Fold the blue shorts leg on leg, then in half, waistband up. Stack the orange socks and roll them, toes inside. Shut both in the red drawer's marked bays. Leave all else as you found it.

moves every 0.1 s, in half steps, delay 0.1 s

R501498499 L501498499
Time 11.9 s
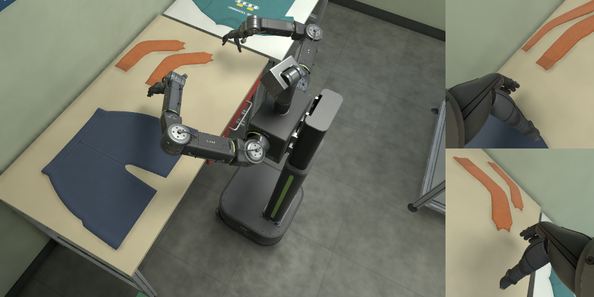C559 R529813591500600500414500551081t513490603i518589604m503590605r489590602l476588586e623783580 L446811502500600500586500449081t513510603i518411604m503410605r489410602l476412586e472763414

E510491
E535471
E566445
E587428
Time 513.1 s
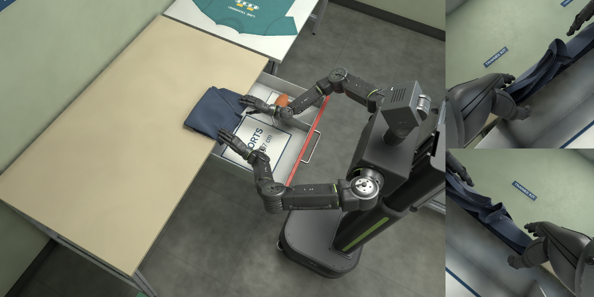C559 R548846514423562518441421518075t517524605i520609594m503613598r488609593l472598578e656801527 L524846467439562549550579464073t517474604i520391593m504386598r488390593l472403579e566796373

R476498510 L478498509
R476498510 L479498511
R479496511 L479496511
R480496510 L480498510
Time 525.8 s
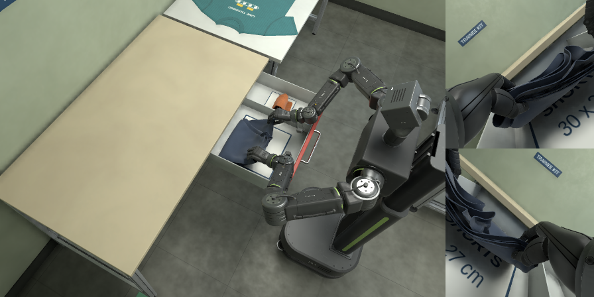C559 R580850498455589508415455527000t514534604i518549604m503544607r490541603l476542591e669790535 L555850450466589531573545449004t516467604i517450605m504451605r489455602l477453592e565789359

R521522487495498487500 L520522490493500490500e499500507
R518518491497498490500 L516518492494500492500
R513512494498500492500 L513512494495500494500
R509508496 L508508494
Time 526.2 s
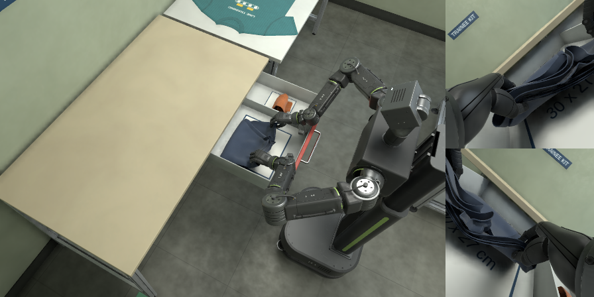C559 R584854495463593506411462527000t514534604i518549604m503544607r490541603l476542591e669790535 L559855448472592526576538447004t516467604i517450605m504451605r489454602l477453592e565790360

L504504496
hold
hold
hold
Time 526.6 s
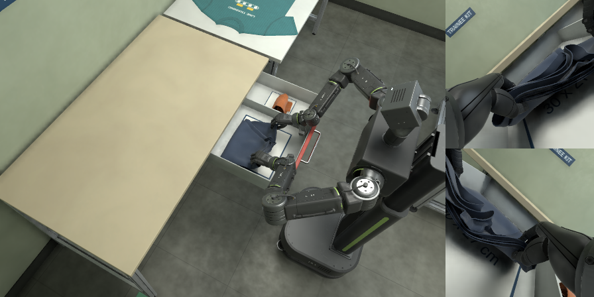C559 R585856495465593506411464528000t514534604i518549604m503544607r490541603l476542591e669791535 L560856447474593525576536447004t516467604i517450605m504451605r489454602l477453592e565790360

hold
R502500499 L502500499
R504504498499500498500 L504502498499500498500
R506510499498500496500 L505508497498500496500
R510514497497500495500 L507512496497502495500
R512518496496500493500 L509516496495502494500
R513518495498500492500 L509516496494500492500
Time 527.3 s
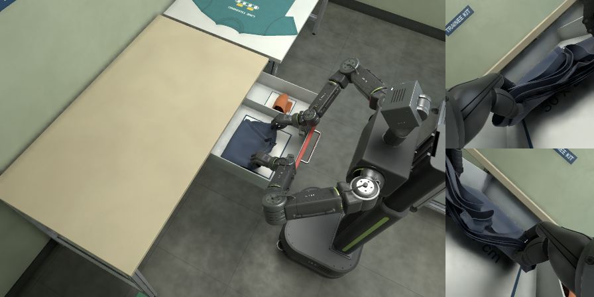C559 R585857495466594505410466528000t514534604i518549604m503544607r490541603l476542591e669791535 L561857447475594524577534446004t516467604i517450605m504451605r489454602l477453592e565791360

R515518495498500492500 L510516497494500492500
R515518495498500492500 L510516497496500493500
R515518495498500492500 L512516496496500493500
R515516495497500490500 L512514496494500492500
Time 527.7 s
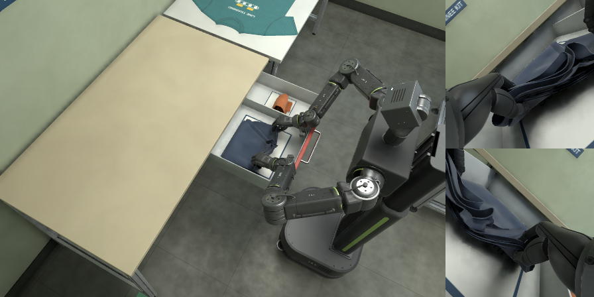C559 R588861494471596503409471528000t514534604i518549604m503544607r490541603l476542591e669792535 L562861447480596521578529445004t516467604i517450605m504451605r489454602l477453592e565792361

R517516494497500490500e494494501 L512514496494500492500
R517514494497500490500 L512514496493500490500
R517514494497500490500 L512514496493500490500e497494508
R517512494497500490500 L511510495494500492500e497494508
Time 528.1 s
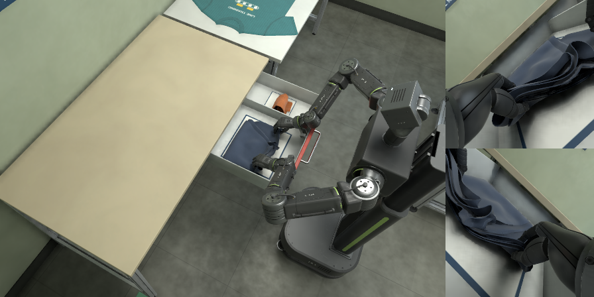C559 R590864493476597502407477529000t514533604i518549604m503544607r490541603l476542591e669792535 L564863446484597518579523444004t515467604i517450604m504451605r489454602l477453592e565792362

R515510495496500493500 L509508496495500494500e498496505
R512506496497500495500 L507506496e499498507
L504504498498500496500e499498503
L504502498
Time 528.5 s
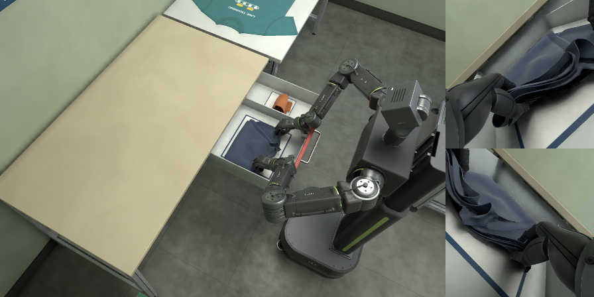C559 R593866492481598500406481529001t514533605i518548604m503544606r490541603l476542591e669791535 L566865446488598514580518443004t515468604i517450604m504451605r489454602l477453592e565791363

R502502499
hold
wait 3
R506500499499500498500t501519493i499493498m500493497 L505502497
R510500497501500497500t500507497i499501500m500503499r499509501l497508502 L508502494t498494497i501500500m500495500r500492502l499493502
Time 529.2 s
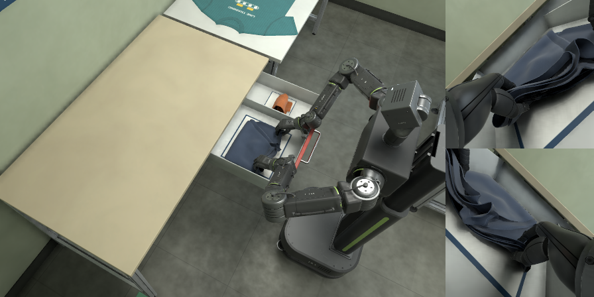C559 R593866492481598500406482529001t514533605i518548604m504544606r490541603l476542591e669791535 L566865445489598514580517443004t515468604i517450604m504451605r489454602l477453592e565791363

R512500496t499485501i500518502m500520501r499521502l497521503 L510502493t497516501i501484502m500483501r500481502l498483502
R510502497t499469500i500524502m500529500r498535500l500534499 L508502494t497531500i501475501m500474501r500471500l500472499
R507500496498500496500t499465500i500527500m500530499r500528499 L506500495499500498500t498533500i500474500m500478501r501478499l501476497
R507498496497500495500t500476498i500516498m500518498r501517498 L506498495497500495500m500485500
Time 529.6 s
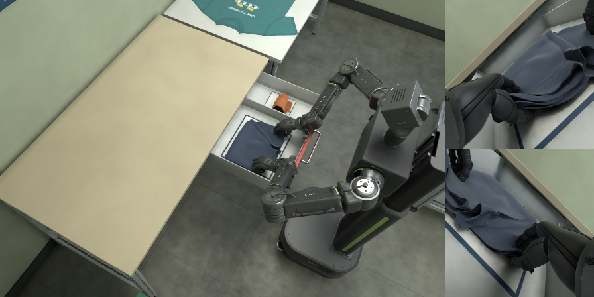C559 R595866492482598500406483529037t513517606i518568607m503566607r488567604l474569593e669791535 L567866445489598514580517443043t513487605i518431606m503431606r489431604l475430593e565792363

R509500496498500492500t499483498i500507499r502507498l502507497 L506498495495500494500t500508499i500494499m500493499r500493499l501494498
R508502498499500494500t500489498r501503499 L507496496495500494500m500497499
R508500498499500494500l501502499 L507498496495500494500
R507498496496500493500 L507498496496500493500
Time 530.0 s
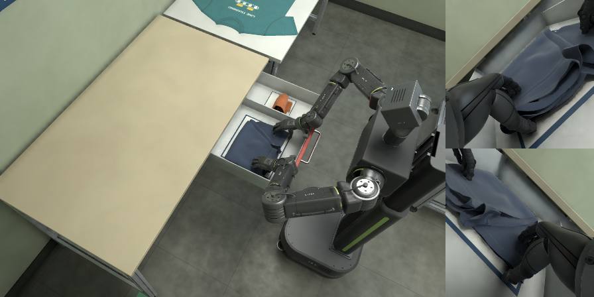C559 R596867492487599499405487529070t513496604i518579606m503579605r490579602l477578591e669790535 L568866444493599511581513443067t512501604i518421605m503421605r489422603l476421590e565791362

R507498496496500493500t500502500 L506498495496500493500
R507498496498498492500t500505501 L506498495496500493500
R507498496498500492500t500505501 L506498495495500494500
R507496496498500492500t500504501 L506498495495500494500
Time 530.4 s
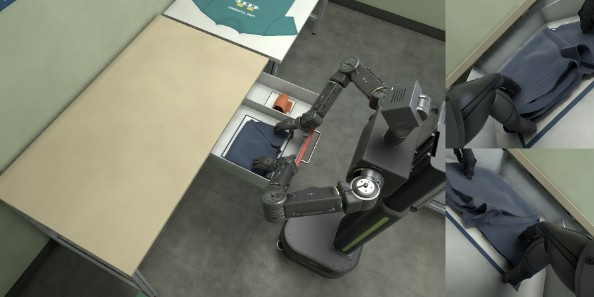C559 R597866491491600497405492529069t513497604i518579606m503579605r490579602l477578591e669789535 L570866443497600509581508442067t512501604i518421605m503421605r489421603l476421590e564790362

R507496496498500492500 L507496496495500494500
R508496498498500492500 L506496495
R508498498498500492500 L506498495496500493500
R508498498498500492500 L506498495496500493500
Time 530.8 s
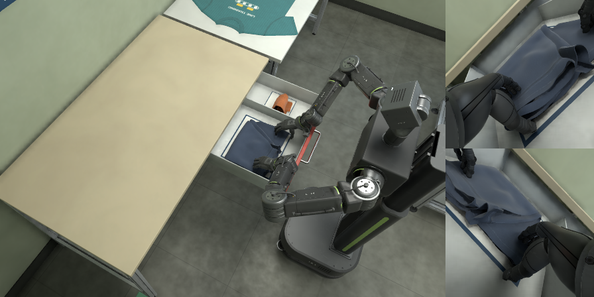C559 R599866491496600496404497529066t513500605i518579606m503579605r490579602l477578591e668788535 L571865442500600506582503442067t512501604i518421605m503421605r489421603l476421590e564789363

R507498496498500492500 L506498495495500494500
R507498496496500493500 L506496495495500494500
R507496496496500493500 L505496497495500494500
R507496496498500492500 L504496498495500494500e496484509
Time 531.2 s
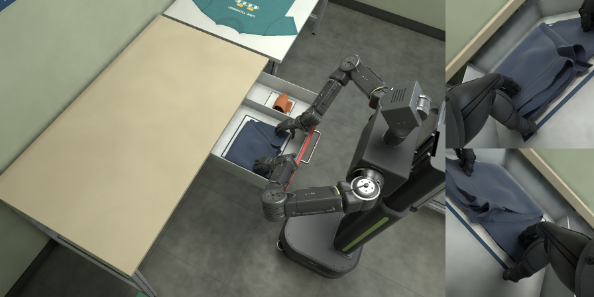C559 R600866490501600494404502529066t513500605i518579606m503579605r490579602l477578591e668787536 L572865441504600503582498442067t512501604i518421605m503421605r489421603l476421590e564788362

R505496497498500492500 L502496499495500494500
R504496498499500494500 L500498500496500493500
hold
R500498500499500498500 L500498500
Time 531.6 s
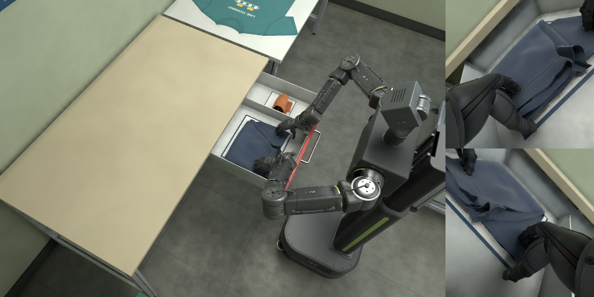C559 R601865490505600493405506529066t513500605i518579606m503579605r490579602l477578591e667786536 L572864441508600501582494442067t512501604i518421605m503421605r489421603l476421590e563786364

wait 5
R502500499
L501500497
hold
hold
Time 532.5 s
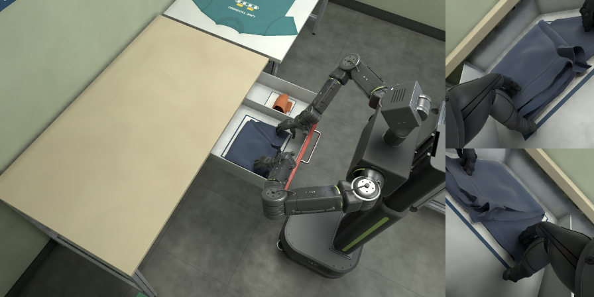C559 R601865490505600493405507529066t513500605i518579606m503579605r490579602l477578591e667785536 L572864441509600501581493442067t512501604i518421605m503421605r489421603l476421590e563785364

hold
R502494499 L502494499
R502488499 L502488499
R501474497e497478504 L502474499
R501462497e500474504 L502462499
R500448500 L499448498
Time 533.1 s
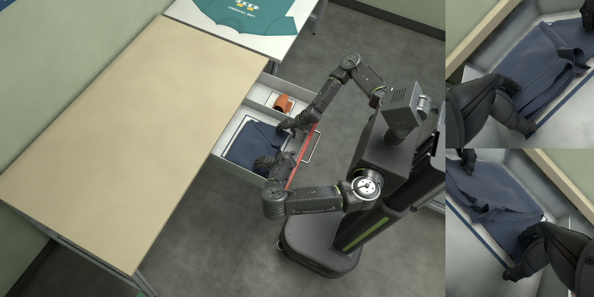C559 R601864490505600493405507529066t513500605i518579606m503579605r490579602l477578591e668784536 L572863441509600500581493442067t512501604i518421605m503421605r489421603l476421590e563784363

R501438502501500502500 L499438498501500502500
R497428508503500505500 L493432495502500504500
R496426513504500509500 L487430491503500505500e499454480
R493426521503500510500 L480432488503500505500e500452473
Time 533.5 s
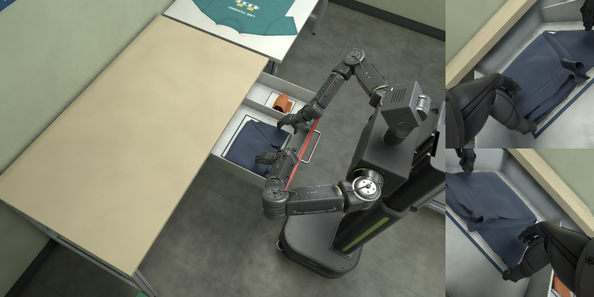C559 R600854491504600493405506529066t513500605i518579606m503579605r490579602l477578591e670779537 L571853441508600501582494442067t512501604i518421605m503421605r489421603l476421590e563779361

R492428529503500510500 L474434484503500505500
R494434532503500510500 L473436482503500505500
R498440532504500509500 L471440479503500505500
R502444535504500509500 L472444476
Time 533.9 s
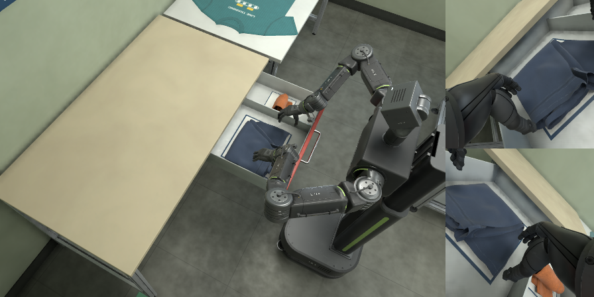C559 R599841496498600495404500529066t513500605i518579606m503579605r490579602l477578591e676773539 L567841439505600503582498442067t512501604i518421605m503421605r489421603l476421590e563771355

R505448538504500507500 L471448474
R513454543501500506500e555480502 L470450471
R517456547502500508500 L468452467
R522460554502500508500 L466454463
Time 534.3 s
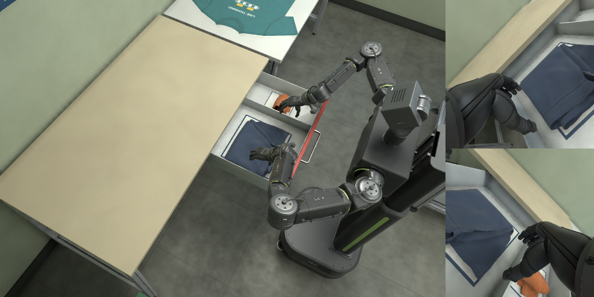C559 R599832502493600497405495529066t513500605i518579606m503579605r490579602l477578591e685770539 L562832435503600504582500442067t512501604i518421605m503421605r489421603l476421590e565766348

R525462559504500507500 L466456459
R530466563503500505500 L464458455
R531468565503500505500 L463462454
R530476559501500506500 L465468457
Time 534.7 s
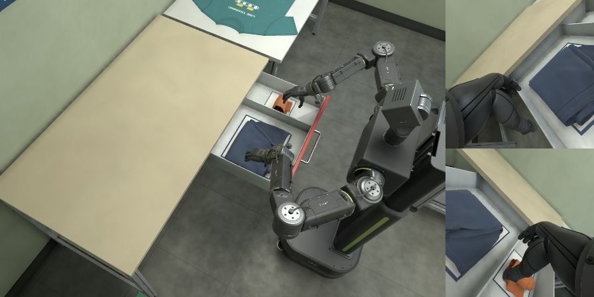C559 R603825513489599498405490529066t513500605i518579606m503579605r490579602l477578591e698769539 L555824428503600504582499442067t512501604i518421605m503421605r489421603l476421590e568763338

R526480552501500506500 L469476462
R522488538502500504500 L478484473
R515492526 L487490482
R509496513 L495494489
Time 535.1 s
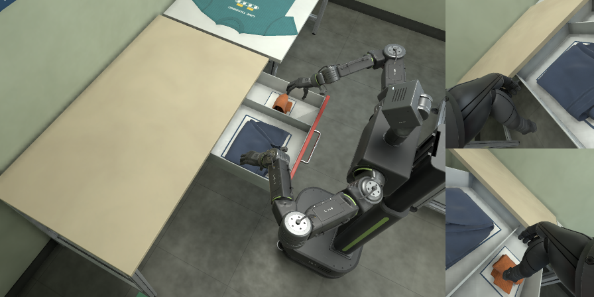C559 R608822522486599499405487529066t513500605i518579606m503579605r490579602l477578591e708770536 L550820421503600504582500442067t512501604i518421605m503421605r489421603l476421590e572762331

hold
L501498497
hold
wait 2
Re500508500
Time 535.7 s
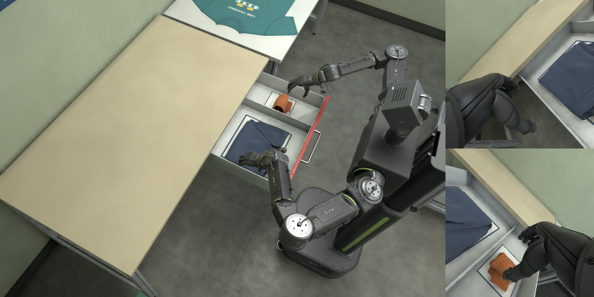C559 R609821524486599499405486529066t513500605i518579606m503579605r490579602l477578591e710771536 L549819420503600504582499442067t512501604i518421605m503421605r489421603l476421590e573762330

Le500496504
R501498497e500516500 Le497494504
Re499512498
hold
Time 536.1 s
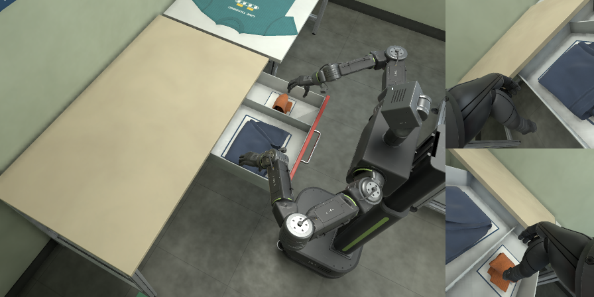C559 R609821524486599499405486529066t513500605i518579606m503579605r490579602l477578591e710772536 L549819420503600504582499442067t512501604i518421605m503421605r489421603l476421590e573761330

Re500512500 Le496500502
hold
Re501508497
hold
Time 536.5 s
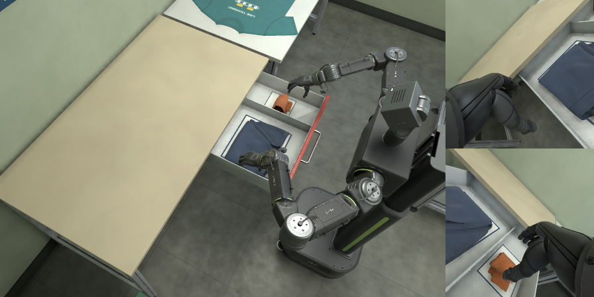C559 R609821524486599499405487529066t513500605i518579606m503579605r490579602l477578591e710774536 L549819420503600504582499442067t512501604i518421605m503421605r489421603l476421590e573761330

hold
Re499502498
hold
Re503540496 Le496500502
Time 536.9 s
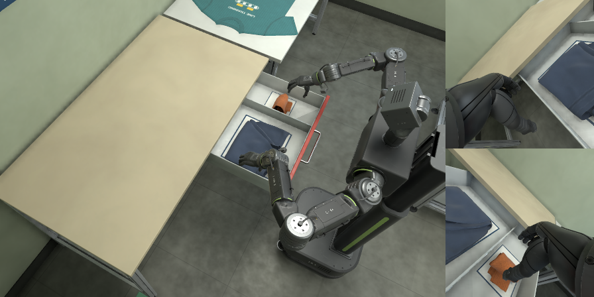C559 R609821524486599499405486529066t513500605i518579606m503579605r490579602l477578591e711774536 L549819420503600504582499442067t512501604i518421605m503421605r489421603l476421590e573761330

Re502552495
Re505562493
Re505570488
Re507586483
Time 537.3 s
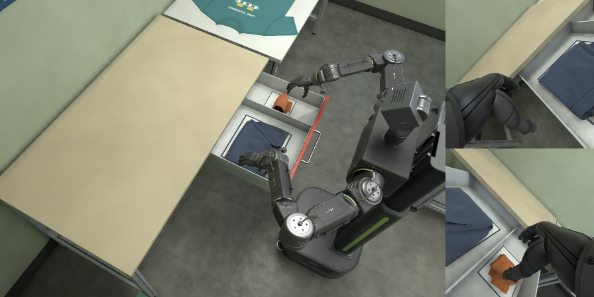C559 R608821523486599499405487527066t513500605i518579606m503579605r490579602l477578591e710778536 L549819420503600504582499442067t512501604i518421605m503421605r489421603l476421590e573761330

Re500600478
Re491616469
R505500502501502502500t500495500i500505500m500505500r500505500l499506497e486612464
R508502503t500490499i500508500m500511501r500509500l500506497e497574472
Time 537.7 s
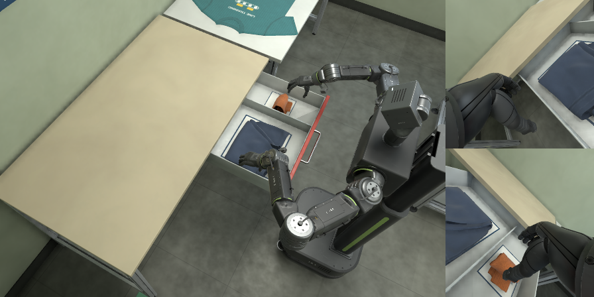C559 R609821524485599499405486529066t513500605i518579606m503579605r490579602l477578590e710794532 L549819420503600504582499442067t512501604i518421605m503421605r489421603l476421590e573761330

R516506505502500504500t500490498m500510500l500506497e514534479
R525508510502498508500t500494499i500506499r500506500l500505497
R537512515505498513500l499505497
R550518520505498518500r500502500l499505497
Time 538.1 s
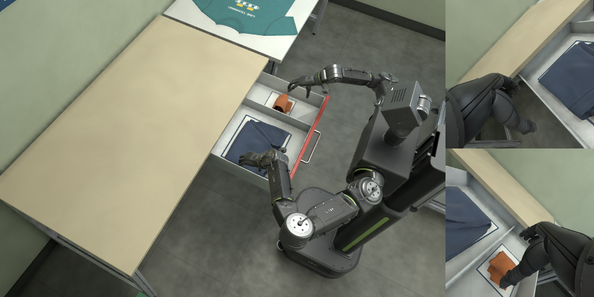C559 R612823525482598500406483528081t513489603i518588605m503589605r489589602l478582589e712804527 L549819420503600504582499442067t512501604i518421605m503421605r489421603l476421590e573761330

R563520522506498521500l499505497
R573520521507498523500
R580520520508498525500l499504498
R582516517507498523500
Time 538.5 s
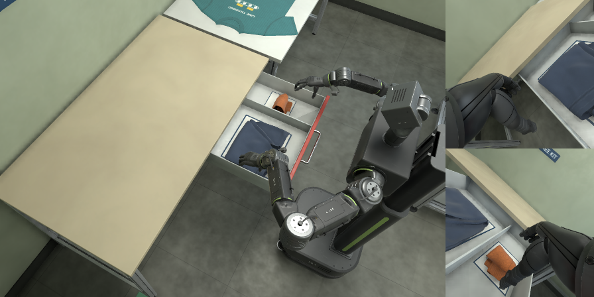C559 R622826529469595502408470526081t513489603i518588605m503590605r489590602l477585587e726810516 L549819420503600504582499442067t512501604i518421605m503421605r489421603l476421590e573761330

R583514510507500523500
R585510504508500521500
R585508500506500521500
R584508494505500520500e549508388
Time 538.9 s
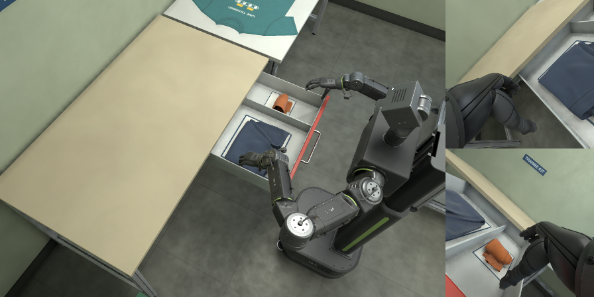C559 R636828531456590506413456524081t513489603i518588605m503590605r489590602l476588586e741814497 L549819420503600504582499442067t512501604i518421605m503421605r489421603l476421590e573761330

R580512486506502521500e529526376
R574522478507500523500e514534368
R569532472505500524500
R566542471506500526500
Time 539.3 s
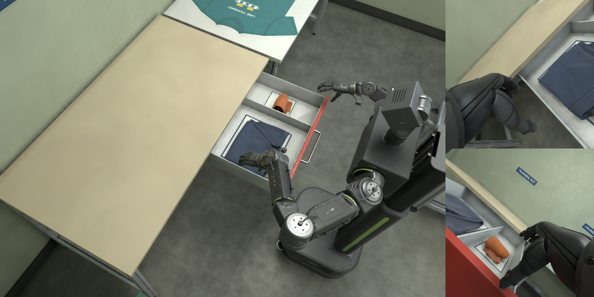C559 R650831529445583510420445522081t513489603i518588605m503590605r489590602l476588586e748816476 L549819420503600504582499442067t512501604i518421605m503421605r489421603l476421590e573761331

R564548468505500524500e478528381
R563550466505498522500e471524394
R559552466504498521500e468520409
R554554469502498517500
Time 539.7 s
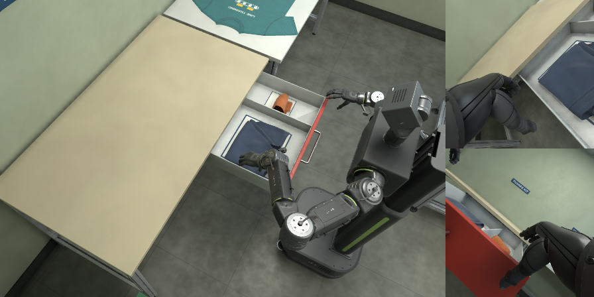C559 R661839524435575513428434520081t513489603i518588605m503590605r489590602l476588586e745821454 L549819420503600504582499442067t512501604i518421605m503421605r489421603l476421590e573761331

R543558474503498514500
R525562483
R511562490
R503558496
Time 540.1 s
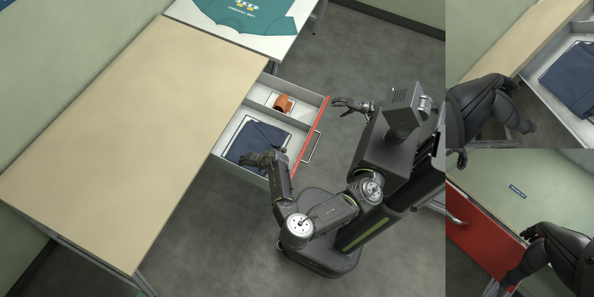C559 R668849520429569515433428518081t513489603i518588605m503590605r489590602l476588586e739825443 L549819420503600504582499442067t512501604i518421605m503421605r489421603l476421590e573761331

R501548497498500501500
R499534498
R499522498
hold
